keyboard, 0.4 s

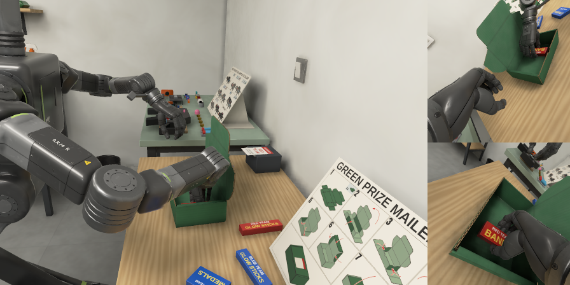R -32 527 823, 0 100 0, -26 0 97, 37, tips 15 21 124, 21 73 125, 4 73 125, -12 72 122, -27 70 109. L -142 384 1079, 14 99 -5, -91 15 39, 22, tips 15 -29 124, 21 -65 125, 4 -65 125, -12 -65 121, -28 -67 109. Base. Camera 1325, 1 35 94, 100 -4 0

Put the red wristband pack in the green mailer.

R> z12 thumb 0 -7 0 index 0 6 0 middle 0 5 0 ring 0 6 0 little 0 9 0
